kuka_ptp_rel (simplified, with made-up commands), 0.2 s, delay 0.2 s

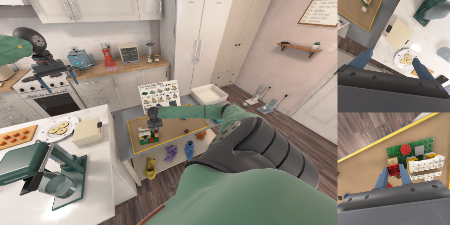R joints 22 60 -44 115 56 -86 74, 599 -385 100, 0 0 -100, 52 86 0, 31. L joints 98 18 -89 75 -84 95 -122, 899 -36 533, 0 0 -100, 0 100 0, 110. Torso joints 862. Camera 124 -63 846, 52 -51 -69, -70 -71 0

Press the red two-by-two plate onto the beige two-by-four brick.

R: GRIP(0.2)
L: PTP_REL {A1 0.01, A2 0.02, A3 0.01, A4 0.05, A5 0.00, A6 0.00, A7 0.04}
